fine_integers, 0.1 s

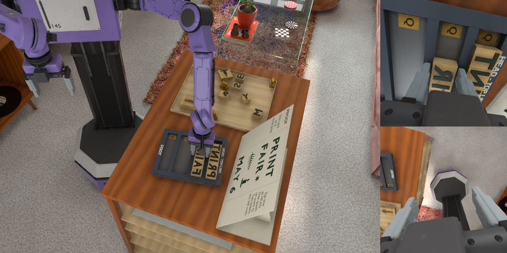R 490 -1 412, 0 0 -100, 0 -100 0, 94. L 501 454 39, 0 0 -100, 27 96 0, 46. Base. Camera 1226 341 1156, -61 6 -79, 8 100 1
48974,-136,41187,-31412,22,-2,9400,50052,45375,3853,4321,31093,-34,4591,0,0,0

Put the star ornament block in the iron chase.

48962,-95,41204,-31415,18,-8,9400,49564,45505,6253,4588,31058,-41,4591,2,-5,3
